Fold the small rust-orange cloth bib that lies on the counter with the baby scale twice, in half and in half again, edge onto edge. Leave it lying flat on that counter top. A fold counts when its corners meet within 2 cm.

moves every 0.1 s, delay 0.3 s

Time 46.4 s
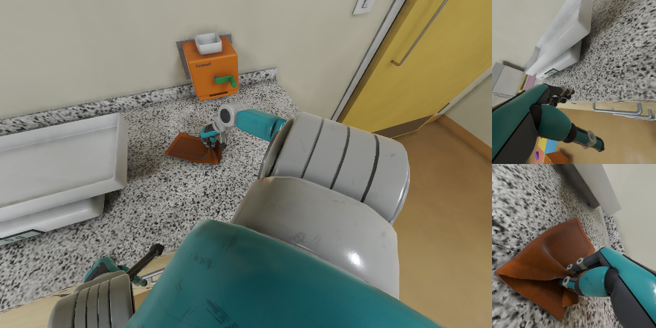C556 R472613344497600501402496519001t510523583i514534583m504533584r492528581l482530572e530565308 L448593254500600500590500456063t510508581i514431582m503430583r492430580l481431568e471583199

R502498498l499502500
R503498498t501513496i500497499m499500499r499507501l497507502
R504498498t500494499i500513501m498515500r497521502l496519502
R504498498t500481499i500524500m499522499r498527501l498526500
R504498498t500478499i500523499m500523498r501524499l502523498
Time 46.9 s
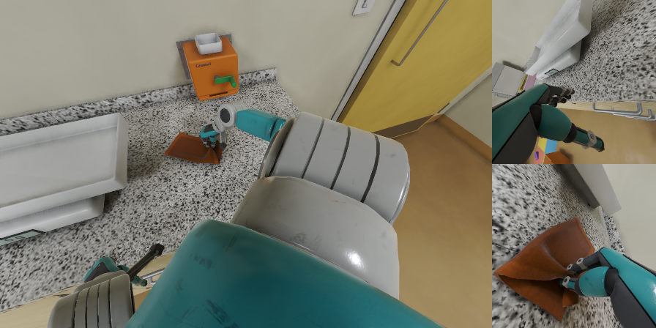C556 R472613344497600501402496518001t510523583i514534583m504533584r492528581l482530572e530565308 L448593254500600500590500456063t510508581i514431582m503430583r492430580l481431568e471583199

R504498497t500484499r502512498l503514497
R504497497r502506498l502507498
R505496498m500502500
R505494498
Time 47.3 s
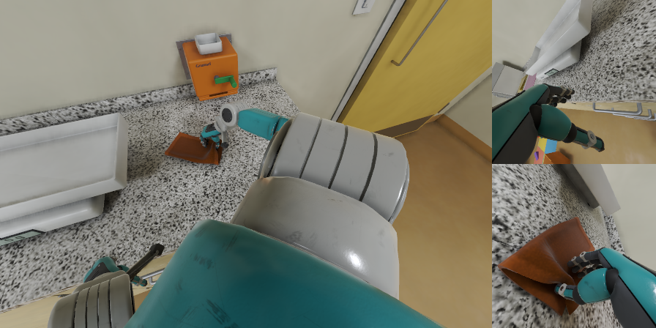C556 R474613344497600501402496518035t510509583i514554584m503553584r490554582l480554574e531565308 L448593254500600500590500456063t510508581i514431582m503430583r492430580l481431568e471583199

R504491497
R503486497
R503481499500500499500
R507480505499500498500
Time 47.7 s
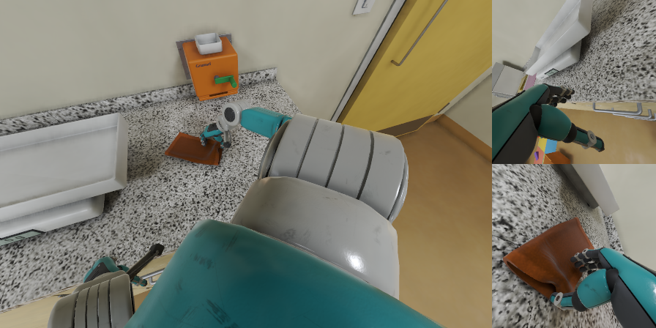C556 R476611343497600501402496518048t510502582i514560583m503560583r492560580l482561571e533564308 L448593254500600500590500456063t510508581i514431582m503430583r492430580l481431568e471583199

R511483510499500497500
R509489507
hold
hold
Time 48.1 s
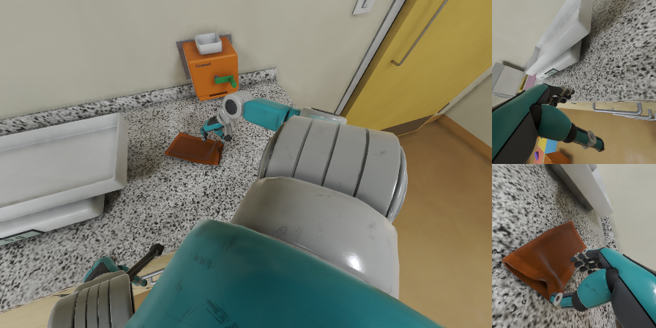C556 R473606342498600500401498517048t510502582i514560583m503560583r492560580l482561571e533561308 L446594251500600500591500458063t510508581i514431582m503430583r492430580l481431568e470584197

hold
R498510490501499502500
R496521482501497505500
R496527482501496507500
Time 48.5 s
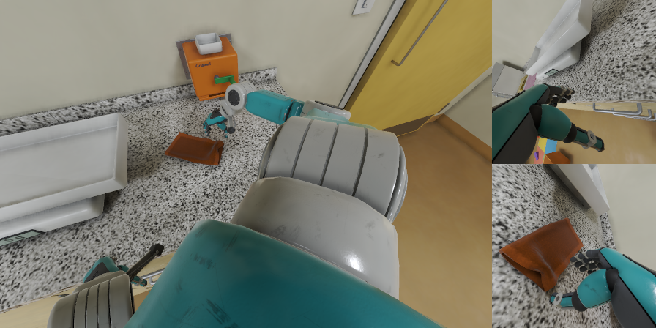C556 R479602346500600500402500518048t510502582i514560583m503560583r492560580l482561571e537558310 L448593254500600500590500456063t510508581i514431582m503430583r492430580l481431568e471583199

R498527488501497507500
R499519494501498504500
R500510497
R500504498
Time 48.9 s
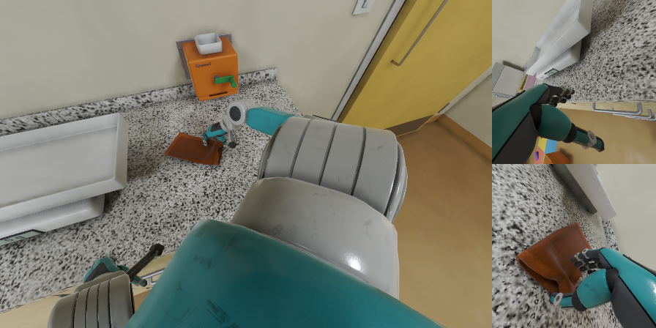C556 R478611341493600501401493514048t510502582i514560583m503560583r492560580l482561571e537563307 L448593254500600500590500456063t510508581i514431582m503430583r492430580l481431568e471583199

hold
hold
R499499499t500506500i500495500m500495500r500495500l500496501
R498499499l500495501
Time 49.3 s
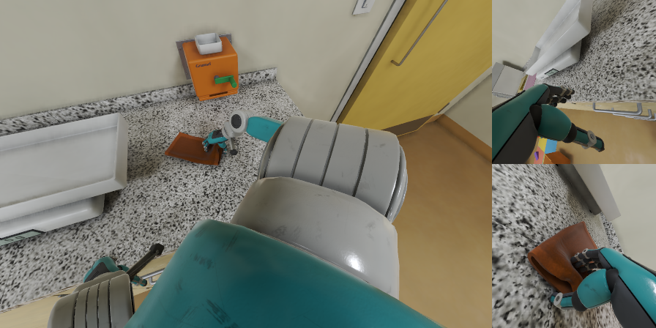C556 R473617338490600501401490511048t510502582i514560583m503560583r492560580l482561571e532568303 L446594251500600500591500458063t510508581i514431582m503430583r492430580l481431568e470584197

R498500499t500506500i500495500m500495500r500495500l500494500
R498500499t500505500i500495500m500495500r500495500l500496500
R498499499t500505500i500495500m500495500r500495500l500496500
R497500499t500505500i500495500m500495500r500495500l500495500
R497500499t500504500i500495500m500495500r500495500
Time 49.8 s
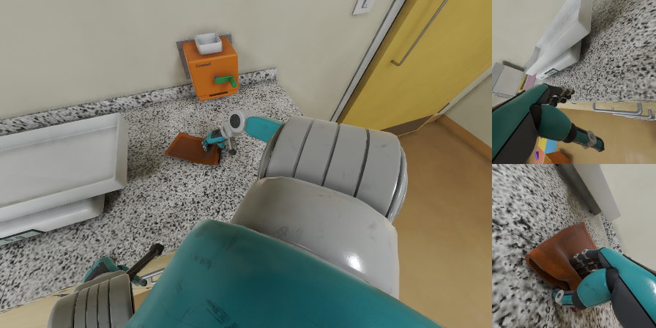C556 R473617338490600501401490511039t510507582i514556583m503556583r492555580l482556572e531568303 L446595251500600500591500458063t510508581i514431582m503430583r492430580l481431568e470584197

R498500499t500504500i500495500m500495500r500495500l500496500
R498500499t500504500i500495500m500495500r500495500l500495500
R497500499t500504500i500495500m500495500r500495500l500495500
R497500499t500504500i500495500m500495500r500495500l500495500
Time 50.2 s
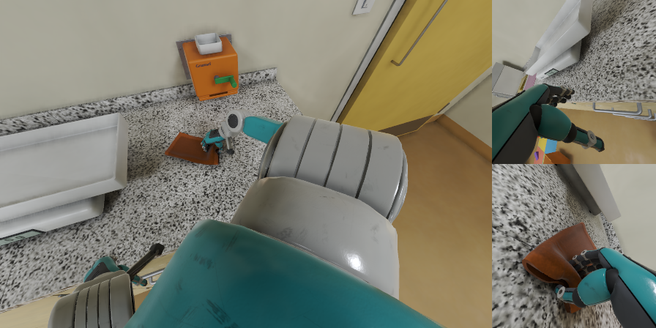C556 R471617338490600501401490511028t510512582i514551583m503550583r492550580l482550572e530568304 L446595251500600500591500458063t510508581i514431582m503430583r492430580l481431568e470584197

R498500499t500504500i500495500m500495500r500495500l500495500
R498500499t500504500i500495500m500495500r500494500l500495500
R498500499t500505500i500494500m500495500r500494500l500494500
R498500498t500505500i500494500m500495500r500494500l500494500
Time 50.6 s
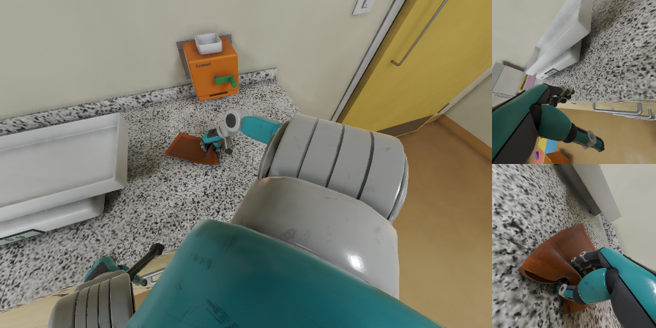C556 R470616338490600501401490511019t510516582i514545583m503545582r492544580l482544572e529568304 L446595251500600500591500458063t510508581i514431582m503430583r492430580l481431568e470584197

R499501498t500506500i500494500m500495500r500493499l500494500
R499501499t500507499i500493499m500495500r500493499l501494500
R500500498t500508499i500492499m500494500r501493499l501495500
R500496498t499509499i500492498m500494499r501494499l501496500
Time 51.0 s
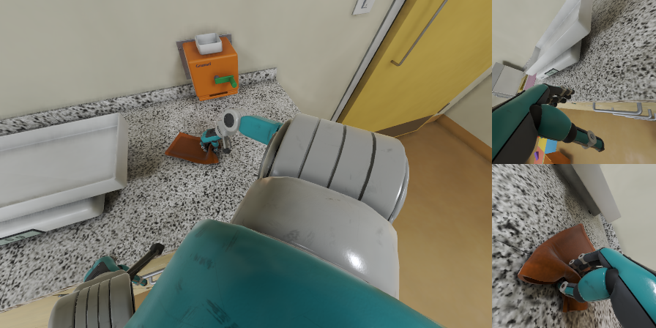C556 R469616339490600501401490511012t510518583i514540583m503540583r491538581l481537572e528568304 L446595251500600500591500458063t510508581i514431582m503430583r492430580l481431568e470584197

R500491498t499504499i500492498m500493499
R498485499m500493499
R496481499t499507498r500498500
R497486499t500517496i498495498m501497498
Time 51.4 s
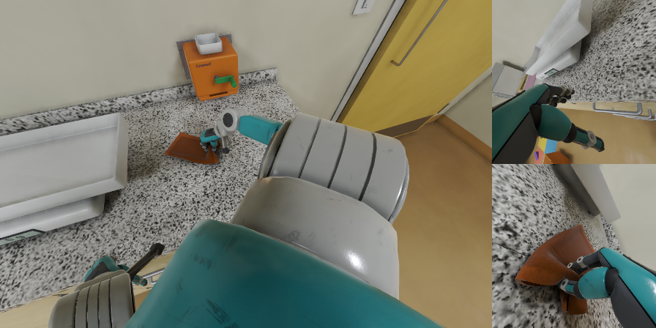C556 R468616339490600501401490511007t511519583i514536584m502536584r492532581l482531573e528568305 L446595252500600500591500458063t510508581i514431582m503430583r492430580l481431568e470584197

Rt501525493i498492497m501496497
Rt502528490i498489495m501494496
hold
Rt502525489
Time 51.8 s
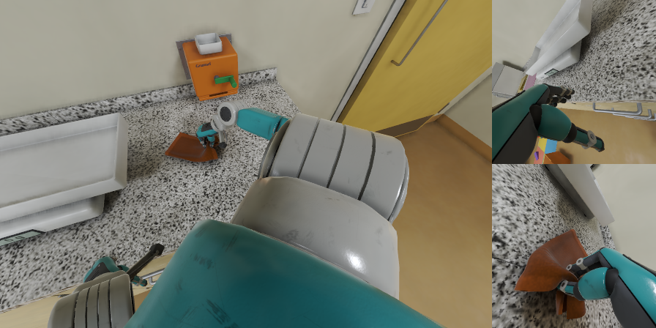C556 R471609341490600501401490513005t510518583i515533583m502533584r492529580l482530572e532565307 L448593254500600500590500456063t510508581i514431582m503430583r492430580l481431568e471583199

Ri498487494
R500498498
R498493499500502499500t502525489i498487494
R494488500500504498500t502526489m502492495
R489487501500506498500
R485490502500506498500
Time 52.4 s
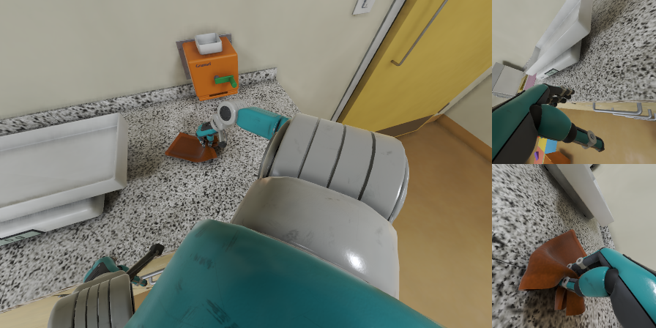C556 R470609341490600501401490513003t511521583i516534583m502534584r492529581l482530572e532565307 L448593254500600500590500456063t510508581i514431582m503430583r492430580l481431568e471583199

R480494503499505498500m498491496
R477498503499505498500
R476502504500505498500i498486494
R476506504500505498500
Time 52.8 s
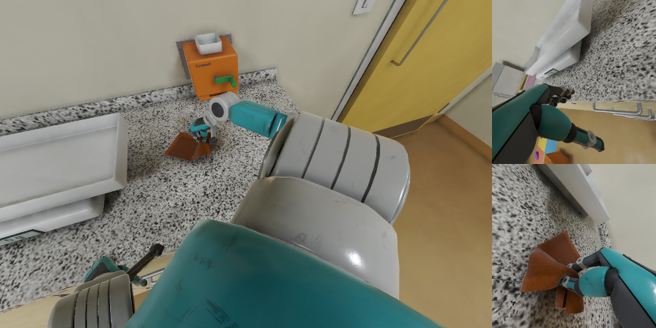C556 R466604342493600502402493520003t511522583i515535583m506534584r492529581l482530572e529564309 L448593254500600500590500456063t510508581i514431582m503430583r492430580l481431568e471583199

R479509503500506498500t503525490
R482512502500506498500
R488514501500505498500
R492513500500504498500
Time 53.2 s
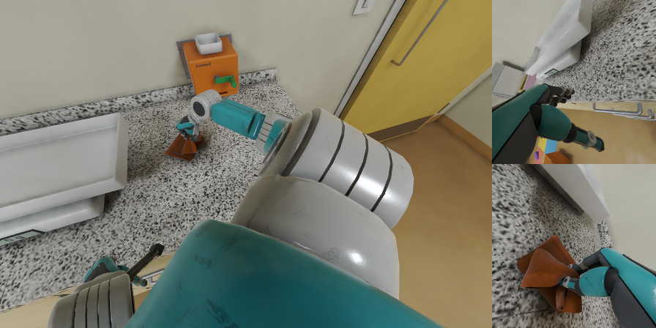C556 R456605344497600501404497528002t509522583i514535583m502534584r492529581l482530572e518565310 L448593254500600500590500456063t510508581i514431582m503430583r492430580l481431568e471583199

R497508499500503498500
hold
hold
hold
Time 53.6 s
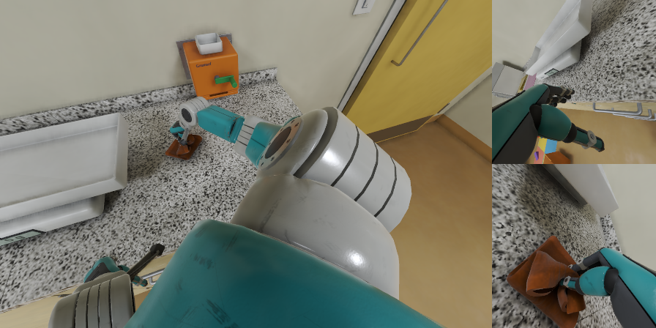C556 R450611346500600501406500535002t509523584i513535583m502534584r492529581l482530572e508566308 L448593254500600500590500456063t510508581i514431582m503430583r492430580l481431568e472583199

R499500499t503522491i499489495m501493496r500501500l499502500
R497500499t502510496i500499499m501502498r499509501l497508501
R496500500t501496498i499511500m501512499r499517500l498516501
R496499500t500491499i497515500m501514499r499519500l499517500
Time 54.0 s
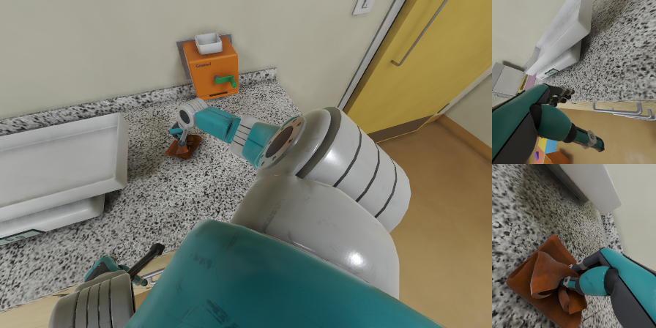C556 R446613343501600501406501534002t509523584i514534583m502534584r492529581l482530572e504567306 L446595251500600500591500458063t510508581i514431582m503430583r492430580l481431568e470584197

R496497498t500489499i498514499m501513499r500512499l501513499
R496495497t500491499i499508499m500506499r501506499l500508498
R493493494t501493499i500502500m500502500l501504499
R492493492r501501500l500503499
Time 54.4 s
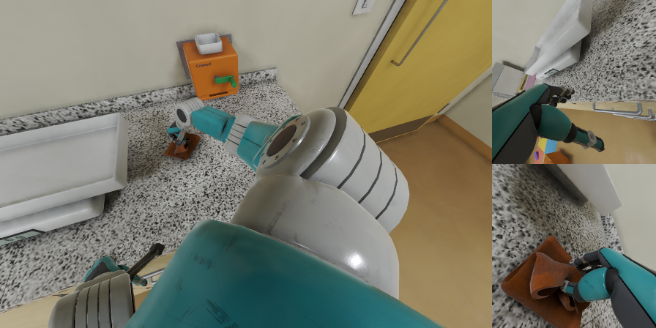C556 R444613344501600501406501534018t510517582i514545583m503546583r490546581l481544574e501566306 L446595251500600500591500458063t510508581i514431582m503430583r492430580l481431568e470584197

R494495494
Rt500502501m500499500
R501498498t500507500i500497499r500494500l500495500
Rt501514498i500493498m500497499l500494500
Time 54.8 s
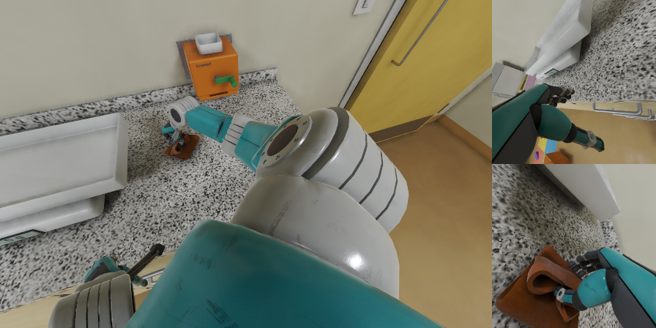C556 R444610345501600500407501536030t510509581i514549583m503550583r492549580l482550572e503565307 L448593254500600500590500456063t510508581i514431582m503430583r492430580l481431568e472583199

Rt502519495i500490497m500495498
Rt501514497i500492499m500495499r500497500l500496500
Rt500504499i500497500r500497500
R501499498t499498502r500496500l500496500
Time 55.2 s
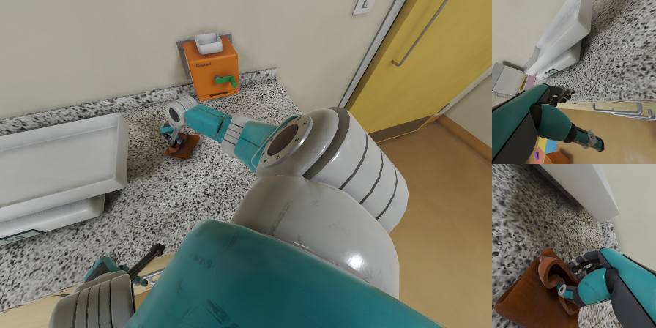C556 R444609345501600500407501536018t510518581i514544582m503547582r492544580l481546572e503564308 L448593254500600500590500456063t510508581i514431582m503430583r492430580l481431568e472583199

Rt499497502m500498501r500496500l501496500
Rt499496502i500500501m500499501
Rr500498500l500498500
Ri500499500m500499500r500498500l500498500
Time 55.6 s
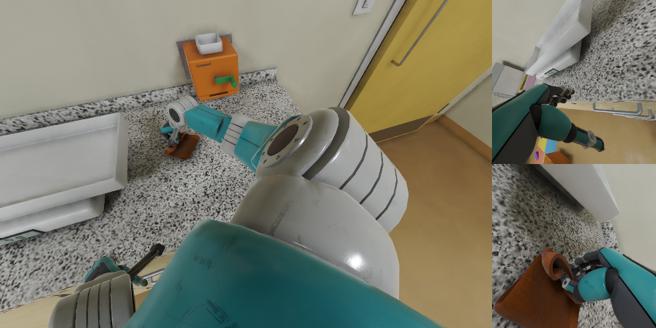C556 R444609345501600500407501536008t511524580i514541581m503543582r492540580l481542572e503564308 L448593254500600500590500456063t510508581i514431582m503430583r492430580l481431568e472583199

Ri500499500r500498500l500498500
Rt500499500m500499500r500498500
Rl500499500
hold
R497497497
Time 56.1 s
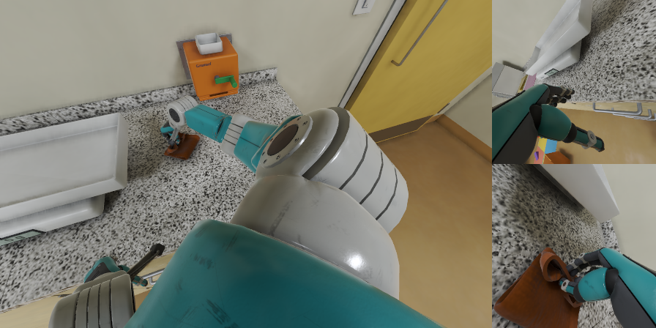C556 R444609345501600500407501536010t510521581i514540582m503542582r492536580l482538572e503564308 L448593254500600500590500456063t510508581i514431582m503430583r492430580l481431568e472583199

R493495497t500499500
R488493496500500501500
R484492496
R485489497
R489485498t500498500i500502500m500502500r500501500l500501500
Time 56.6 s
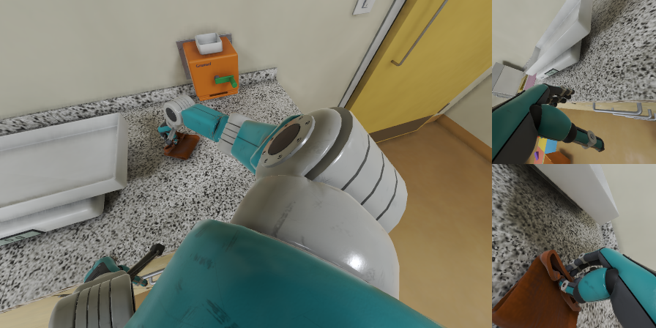C556 R442608344501600500407501536011t510520581i514540582m503541582r492536580l482537572e501564307 L448593254500600500590500456063t510508581i514431582m503430583r492430580l481431568e472583199

R495481497t500493500i500509500m500507500r500512500l500511500
R501476497m500507500
R509476496
R517478493r500505500l500505500
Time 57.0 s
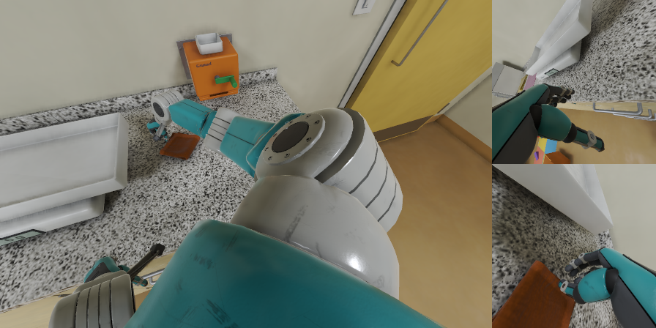C556 R436604344500600500407500536013t510519581i514541582m503542582r492537580l482538572e496561307 L448593254500600500590500456063t510508581i514431582m503430583r492430580l481431568e472583199

R528482490
R537485488
R542488487
R542491486
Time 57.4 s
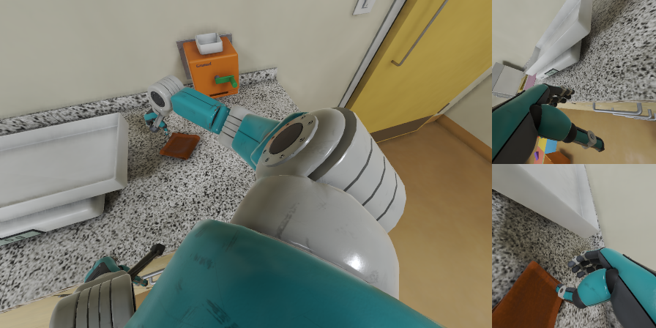C556 R441594342500600500407500536026t510513581i514549582m503549582r492548580l482549572e502562309 L448593254500600500590500456063t510508581i514431582m503430583r492430580l481431568e472583199

R536494487
R528496490
R516497494e517492501
R506498497
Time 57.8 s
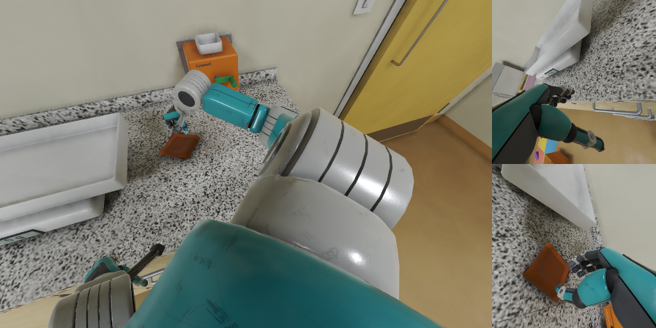C556 R458590338500600501407500536026t510513581i514549582m503549582r492549580l481550572e521563311 L448593254500600500590500456063t510508581i514431582m503430583r492430580l481431568e471583199

hold
hold
hold
R501503498e499503501 L501503498e500504501
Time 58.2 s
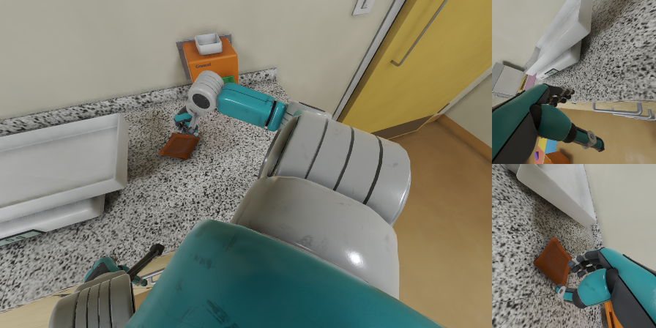C556 R459591333500600500406500534026t510513581i514549582m503549582r492549580l481550572e526561310 L446595251500600500591500458063t510508581i514431582m503430583r492430580l481431568e470584197

R501510498e499509502 L501510498e500511501
R501518498500500499500e499515502 L500518499e499518501
R501523499e499518502 L500524499e500521500
R501525499500500500500e500519502 L500526499e501522499
R501522498e500519502 L501523498e500522500
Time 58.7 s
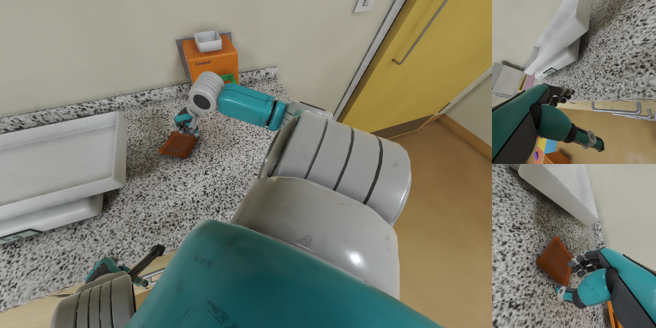C557 R462592335500600500407500536026t510513581i514549582m503549582r492549580l481550572e528561311 L447596253500600500590500457063t510508581i514431582m503430583r492430580l481431568e471584198

R501517498e500517503 L501517498e498521503
R500509499e500511504 L500509499e497517505
R500502499 L500502499
hold
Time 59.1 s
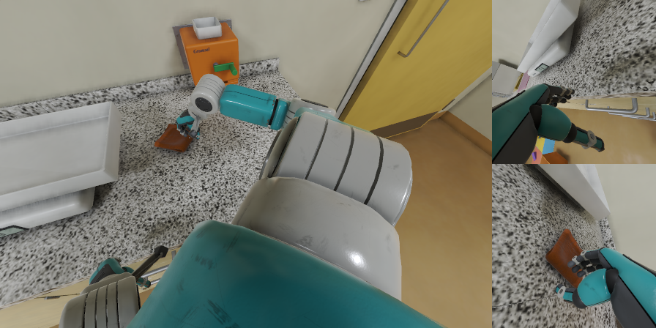C557 R457596336501600500407501536026t510513581i514549582m503549582r492549580l481550572e524563312 L442600254500600500590500456063t510508581i514431582m503430583r492430580l481431568e466587198

hold
hold
R499499499t500498500i500502500m500502500r500502500l500503500
R490498506502501499500t500490500i500510500m500511500r500510500l500510499
